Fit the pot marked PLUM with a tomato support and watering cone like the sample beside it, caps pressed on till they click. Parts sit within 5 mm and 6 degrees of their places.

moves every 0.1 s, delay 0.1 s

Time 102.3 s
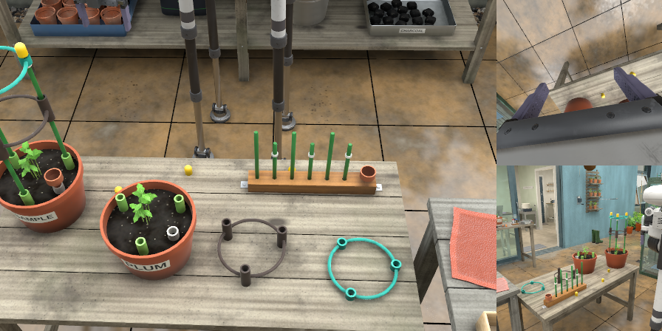C549 R399722568500600500598500480110e399668658

hold
R500498500
R500492500e500492500
R500484500e500483500
R500477500e500478500
R500474500e500478500
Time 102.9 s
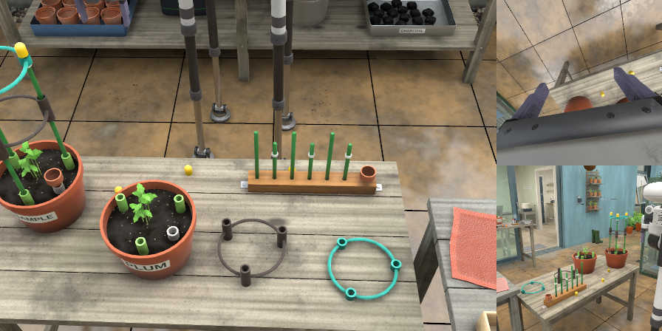C549 R399716568500600500598500480110e399662658

R500475500e500478500
R500478500e500478500
R500479500e500478500
R500479500e500478500
R500479500e500478500
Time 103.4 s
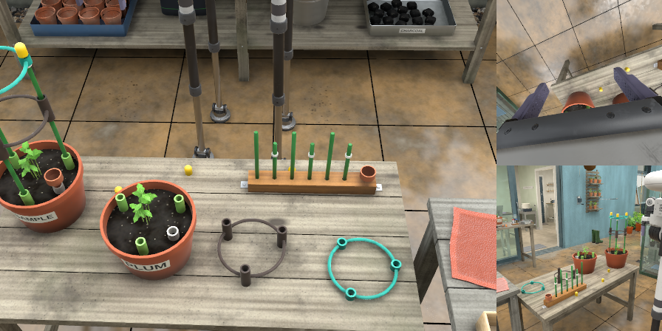C549 R399703568500600500598500480110e399650657

R500482500e500479500
R500488500e500483501
R500495500e500491501
Re500498501
hold
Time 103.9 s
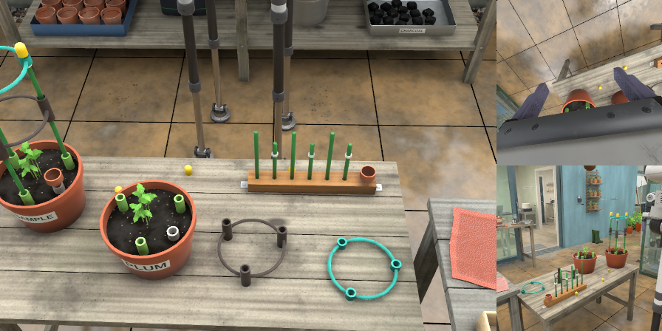C549 R399698568500600500598500480110e399643658

R500499500
hold
R502500499500500500460
R510503494499501500460
R520506487499502501460
R531510479498504501500
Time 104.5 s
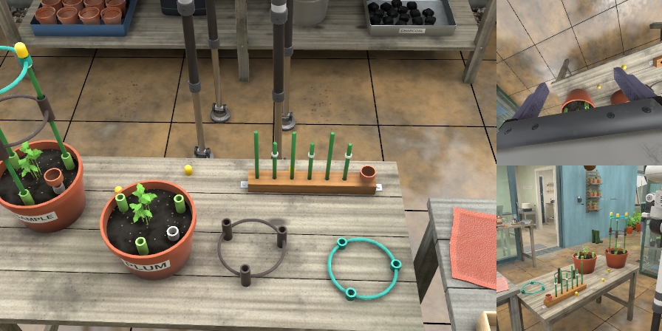C549 R403699565499600499598501478102e398643655

R539513473498505501460
R543515471497505500472e484505464
R545515470497505500500e482509460
R545515470497505501500
R545514470497505501500
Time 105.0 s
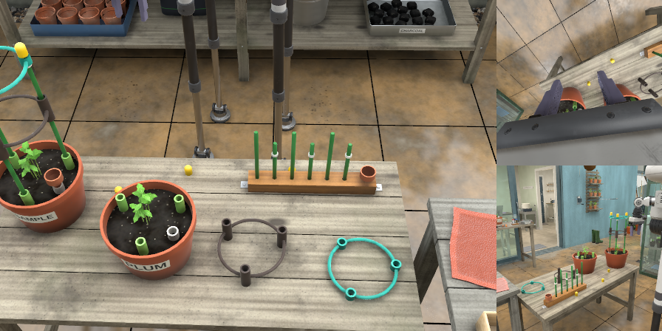C549 R426707550497600495595501469060e390643635

R545514470497505501500
R545515470497505501500e492511440
R545515470497506501500
R546516471497506500500
R547516474496505501500
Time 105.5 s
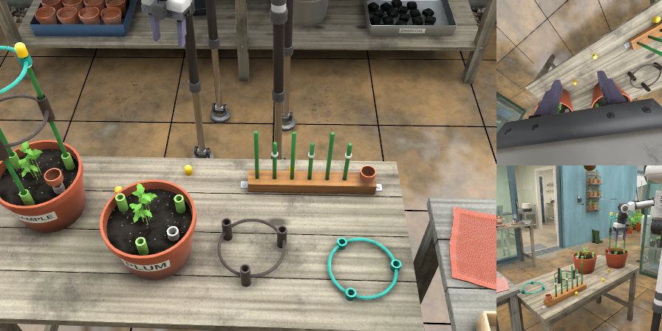C549 R450715534494599490592501460060e389645602

R548518479496505501500
R549520484496506501500e521498441
R549522490497507501500e526500442
R549524497497507501500e530504444
R549525502496507502500
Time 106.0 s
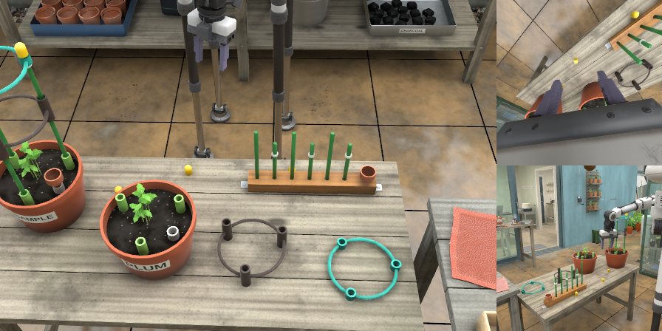C549 R476726527490598485587501450060e401645570

R547526508496507502500
R546527512496506502500
R545527515497506501500
R545527516497507501500e549519456
R545526518497507502500e556520458
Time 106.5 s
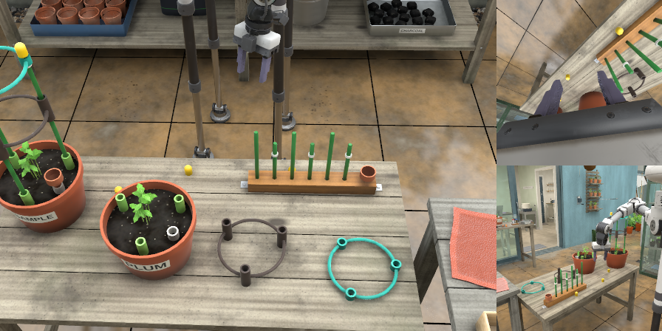C549 R500741534485597481580500440060e424653543

R545525521497506502500e559523463
R544525524497506502500e559526469
R542523525498506502500e560526476
R540521526498505501500e559525483
R535518524498504501500
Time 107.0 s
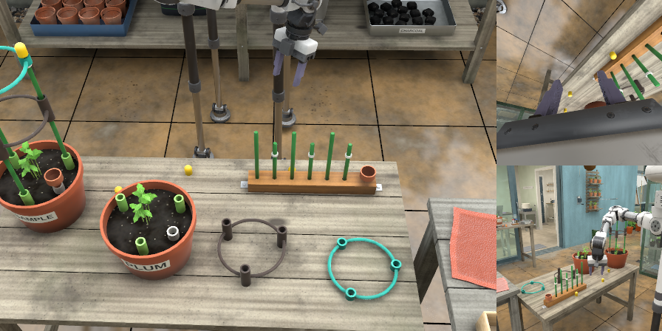C549 R523754546479595478573500431060e457667528

R526514518499503501500
R516509511499502500500
R507504505
R502501502500500500500
hold
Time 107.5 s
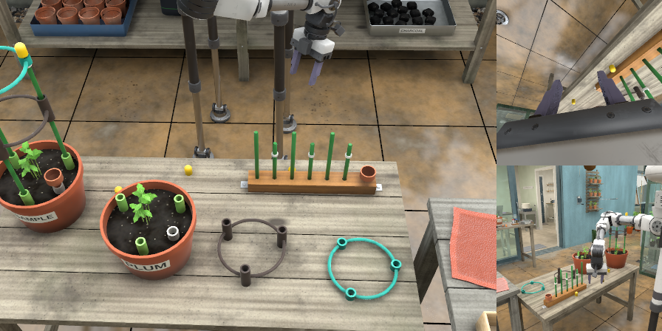C549 R531758552477595477570500429060e469672526

hold
B502501500
B510504500
R500500499 B523510500
B537516500
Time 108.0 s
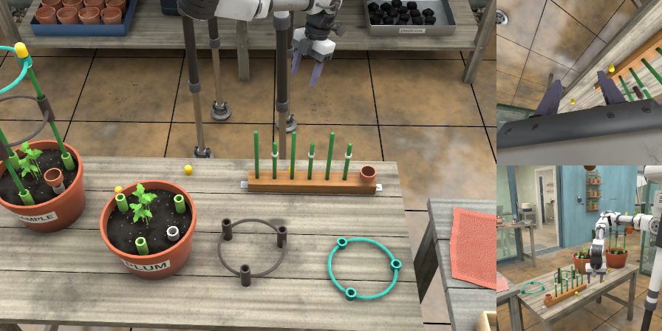C549 R532757547477595477571500429060e470672521

B548521500
B552522500
B551522500
B545519500
B534515500
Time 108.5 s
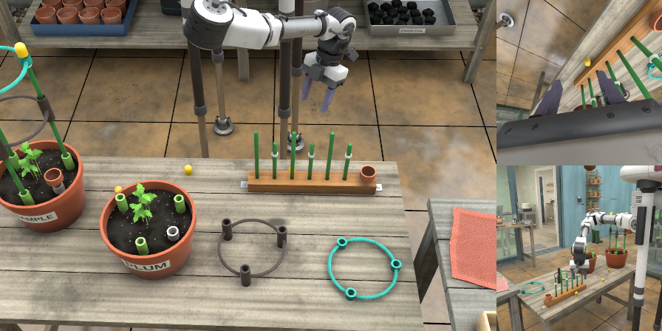C549 R537758519477595477571500429060e475672494

B520509500
hold
hold
hold
hold
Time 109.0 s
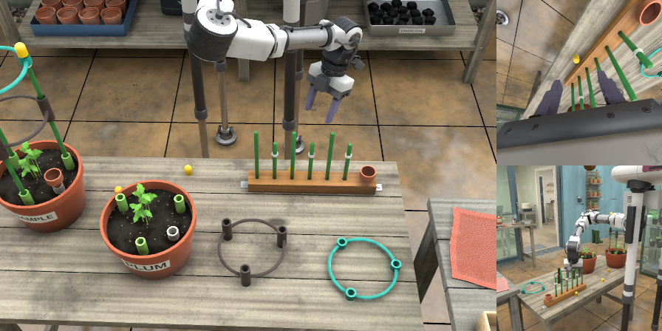C549 R538758514477595477571500429060e476672489

hold
hold
hold
R508504496
R517509491499500501500
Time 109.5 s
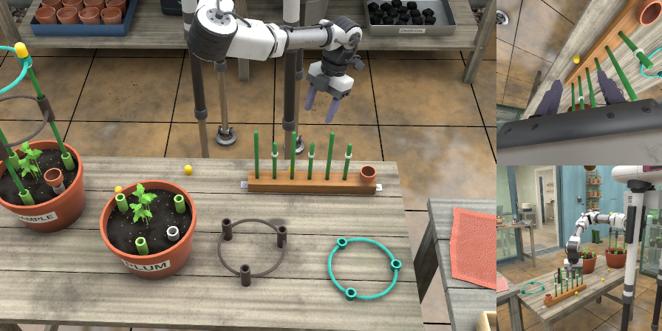C549 R540758513477595477570500429060e477673488

R527514486498500502500
R535517482498500502500e534511501
R540519479498500502500e539510503
R542520478498500502500e542513506
R543521477497500502500e541514508
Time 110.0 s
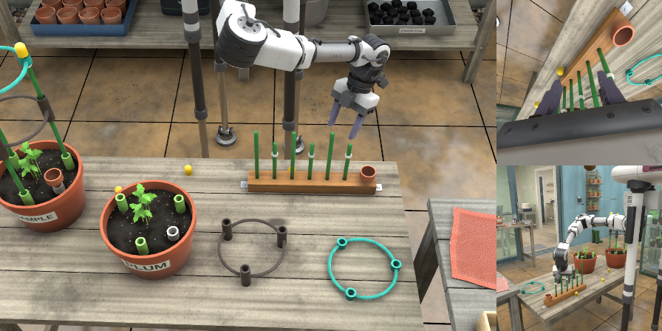C549 R558768503473593474570501429060e496679490

R543521478497500502500e542516511
R538523478e537517512
R530524480498499501500e530517512
R515522485e517513508
R504518491
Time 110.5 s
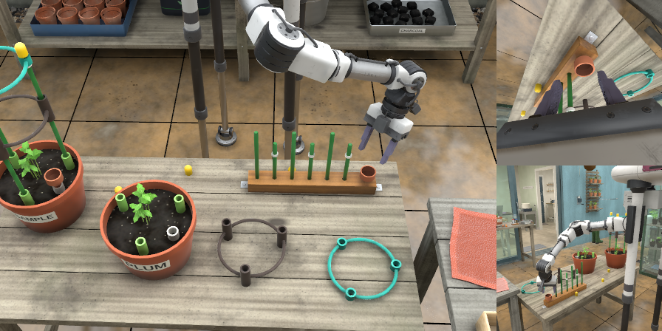C549 R575780493470591471571501429060e513687495

R499510496
R499503499
hold
hold
R497506497
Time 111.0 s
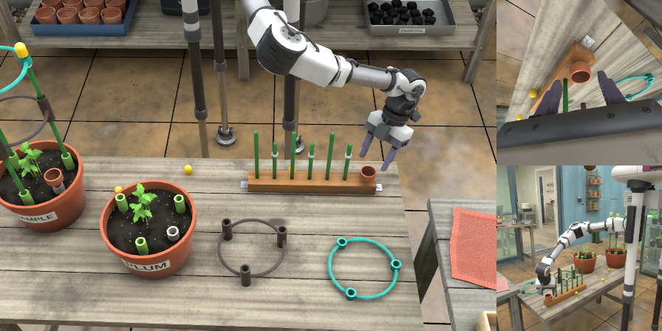C549 R575782492470591470571500429060e513689496

R495513494
R493519493
R493521493
R494519493499500500500e498507501
R495514495
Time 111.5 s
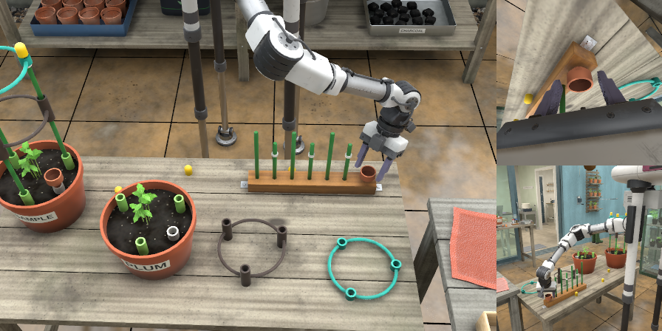C549 R572792488470591470571500429060e511694496

R497507498
hold
hold
R500500500500500500473
hold
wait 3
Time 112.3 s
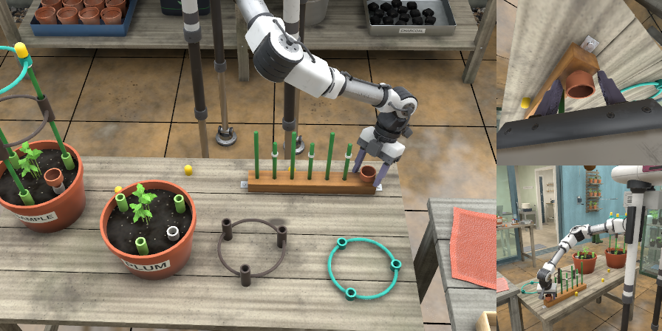C549 R571793488470591470571500429058e511695496

hold
R500500500
hold
hold
R500500500500500500504
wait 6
R500490500
R500480500
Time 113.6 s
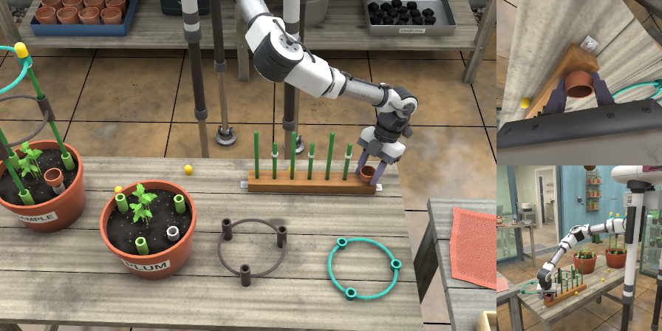C549 R571792488470591470571500429040e511694496

R500474500e496484495
R500472499e496482495
R501471496e495481495
R502472490500501500500
R503476476500503500500
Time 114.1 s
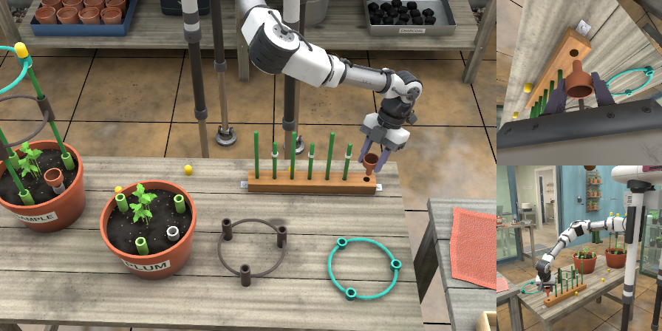C549 R571777486470591470570499429040e508685493

R503480463500505500500
R495483455500507500500e497491498
R484484454500508500500e488489496
R468486463500508500500e476490492
R454489474500507500500e462490490
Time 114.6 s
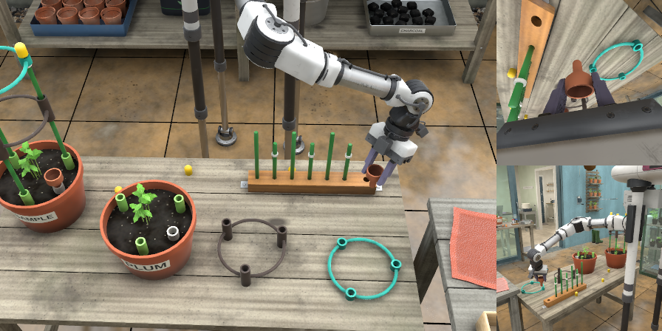C549 R565768465467591474561500421040e503680491

R447491481500507500500e456490491
R446491483500508500500e455489494
R446492484500508501500e456490497
R447491484500507501500e458488499
R447492484500507500500e458489501
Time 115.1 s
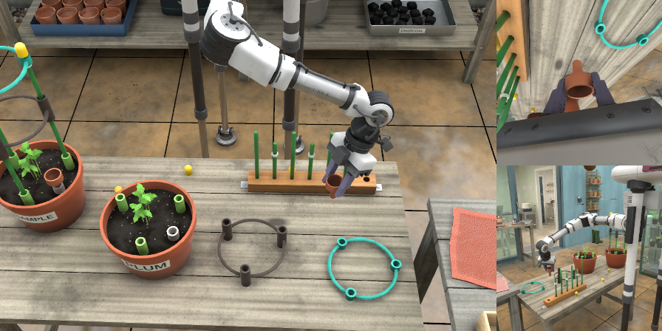C549 R537763455463590478550500413040e478674488

R446491484500508500500e458490504
R446490484500508500500e459491506
R447491485500507500500e461489508
R447490485500507501500e465488509
R446489485500508501500e467489510
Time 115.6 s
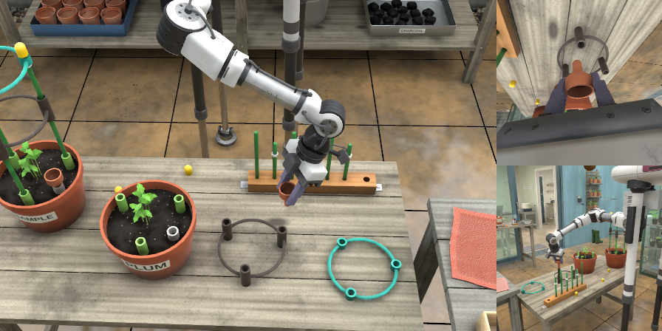C549 R508758447461590484537500407040e457668492

R446488485500508500500e466490512
R446488486500508500500e468490513
R447488487500508500500e471493513
R447487487500507500500e472493514
R447487487500507500500e476492513
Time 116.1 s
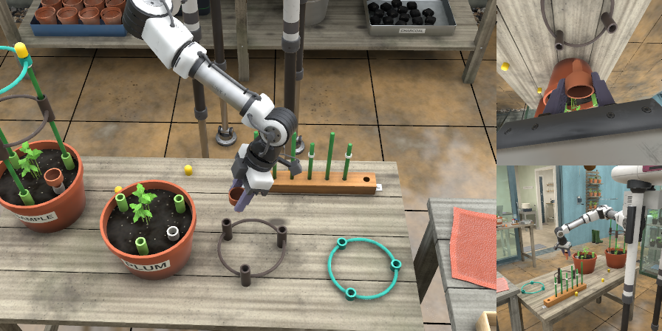C549 R479752439459591490524500403040e440664499

R447486487500508501500e479491513
R447486487500508501500e481492513
R448489487500508500500e483495512
R453501489500507500500
R461514490500505500500
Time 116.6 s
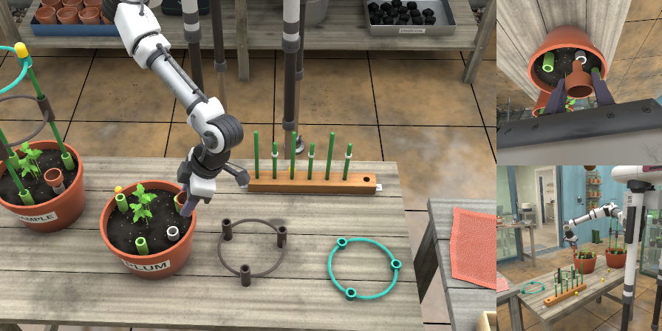C549 R452747433458590496509500400040e430661505

R478521494500503500500
R492520498
R500512500
R500504500
hold
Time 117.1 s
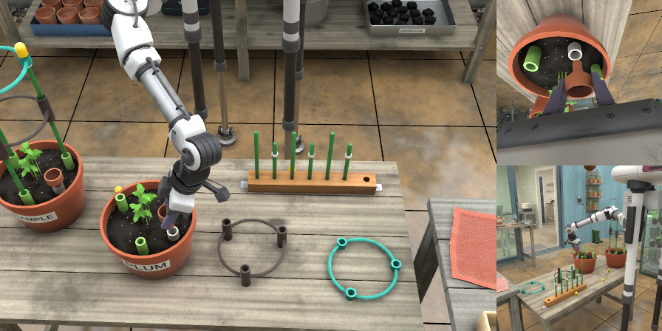C549 R446755431457590497507500400040e429667505

hold
R502507500
R502513500e504504497
R502517500
R500516500
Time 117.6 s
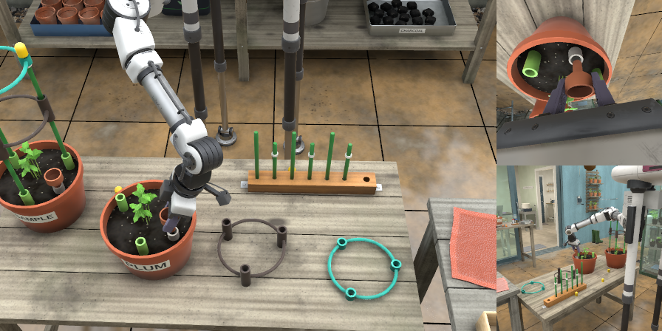C549 R446759431457590497507500400040e431669504

R500515500
R501513499
R500508499
hold
R500500500
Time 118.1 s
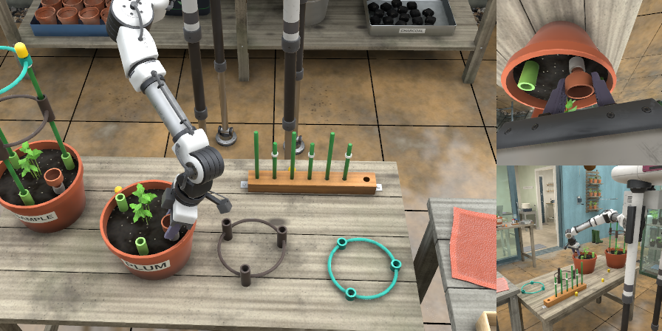C549 R446765431457590498507501400040e431673503

hold
R500500500500500500520
hold
hold
hold
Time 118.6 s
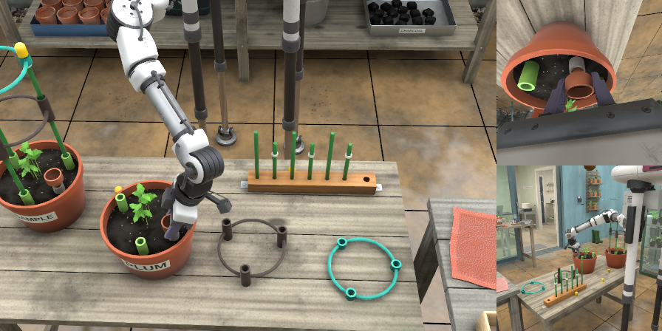C549 R447765431457590498507500400054e431673503

hold
hold
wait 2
R505491500
R510481501500500500472
R518473508500498498500e497481502
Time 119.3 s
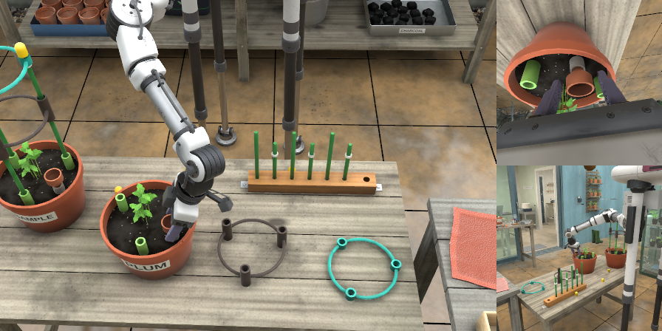C549 R449761431457590497507500400060e431671504

R524472518501496497500e492477507
R529478530502493494500e486479512
R532486539503490492500e481486516
R534490544504489491500e481488517
R534491545504489491500e483491516
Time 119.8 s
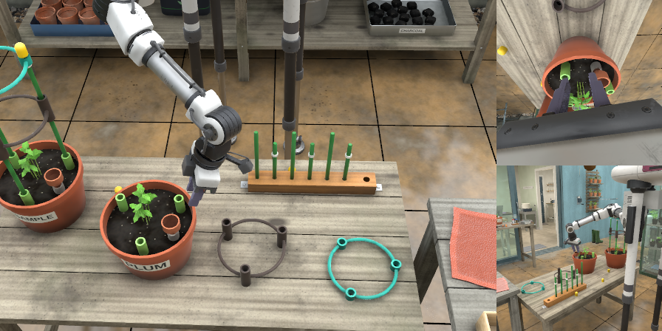C549 R464750448468595495521502402032e424661510

R534492545504489491500e486493514
R534492545503489491500e486495514
R535491546503490491500e488497512
R535491546504490490500e491498510
R535491545504489490500
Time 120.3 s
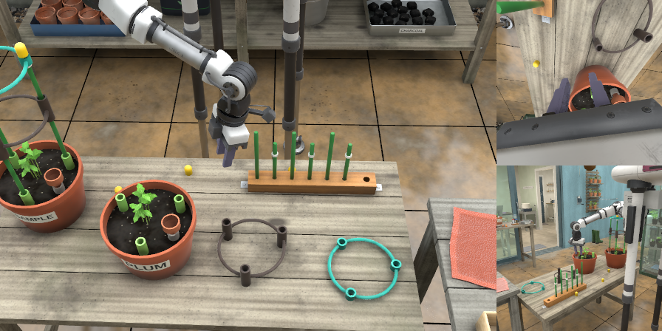C549 R482745472485599496540502408032e417658517

R534492545504489491500
R532496543503489491500e495504505
R529501538503490492500
R518508525502494495500
R508514511
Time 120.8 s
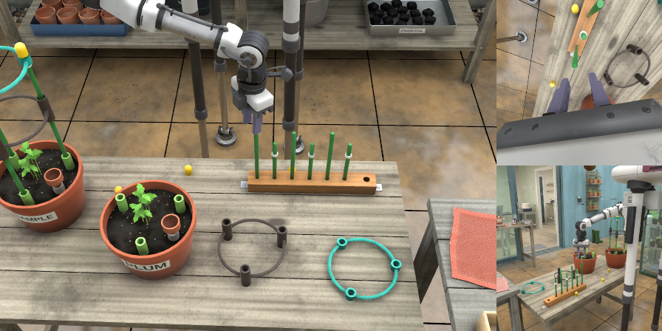C549 R497744493499600499556500417032e415661519

R502512503501500499500
hold
hold
hold
R501509500
R501519500
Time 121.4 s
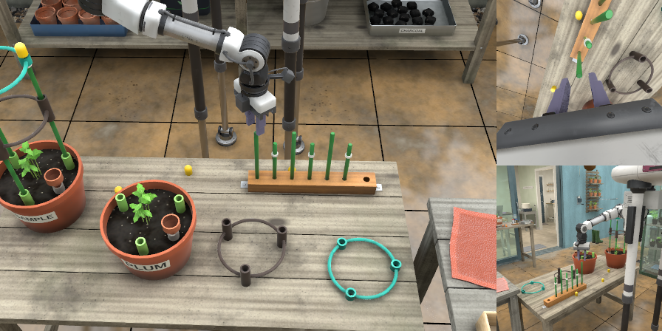C549 R498747493500600500556500417032e415664518

R501526500
R500527500e504514495
R499524500e504512496
R500519500e501509496
R500511501e501507499
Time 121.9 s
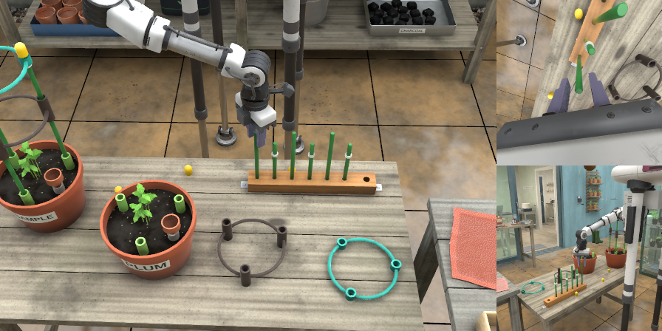C549 R498760493500600500556500417032e416671516

hold
hold
R500499499500500500468
hold
hold
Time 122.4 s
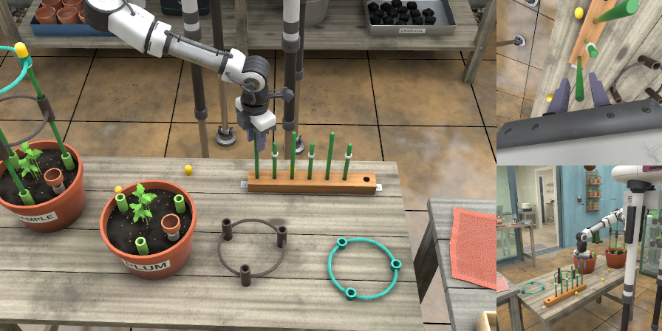C549 R498762494500600500556500417032e416672516

hold
hold
hold
hold
hold
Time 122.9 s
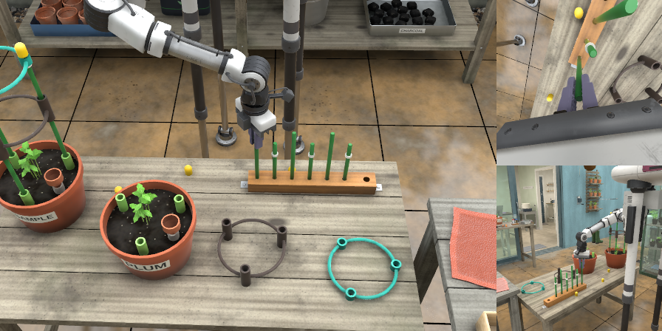C549 R498762493500600500556500417010e416671516

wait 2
R500490500
R500481500
R500474500
R500472501e498483504
R497471500e497480506
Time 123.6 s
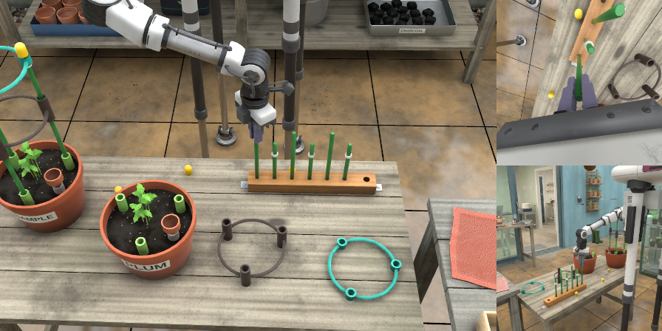C549 R498754493500600500556500417010e415666517

R493472499e495481509
R484472496
R474473494
R463474492
R456475491e478484538
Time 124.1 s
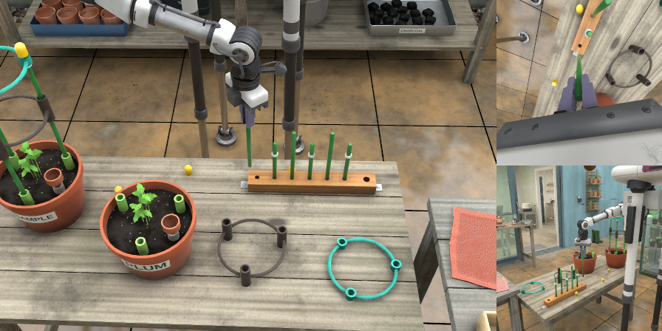C549 R489739492500600500556500417010e408657528

R453475490e480485539
R452475489e483487538
R452475487e487489534
R452476485e490492529
R452479483e493494523
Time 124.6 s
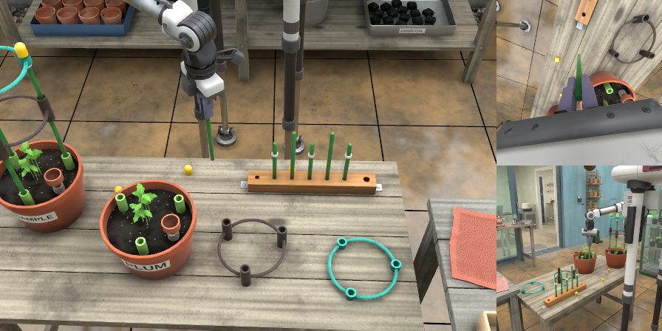C549 R464725485500600500556500417010e399650548

R453481480e495496517
R454483475e497499509
R455486472e500499501
R457489469
R458491467
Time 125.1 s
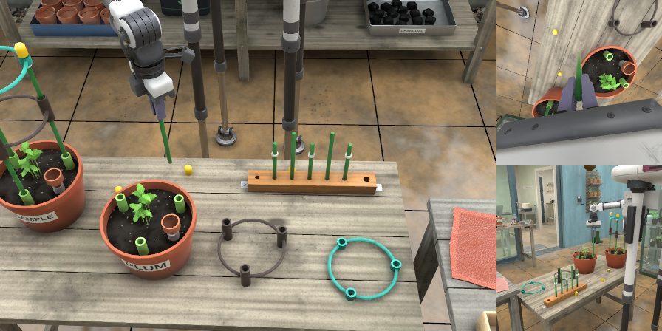C549 R439716472500600501556500417010e398650551

R458492465
R459493464e506504482
R461494465e508502479
R465496469e509503478
R477504478
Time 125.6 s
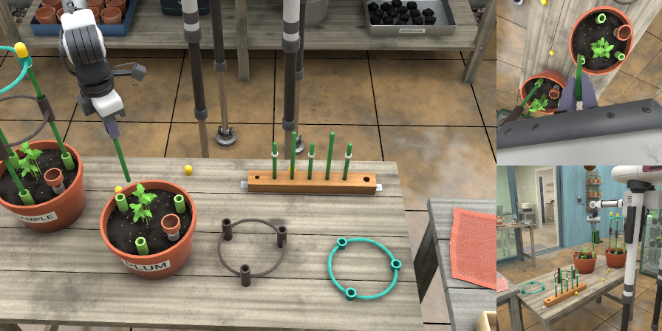C549 R418712454500600501556501417010e402652541

R488511488
R496509495
hold
hold
hold
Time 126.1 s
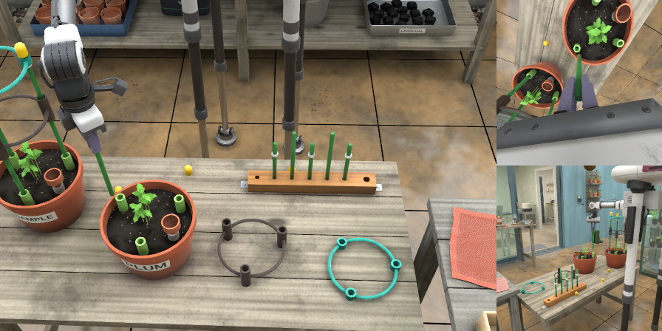C549 R413715449499600500556501417010e402655539

hold
R505505505
R509510510
R507515509
R504517504
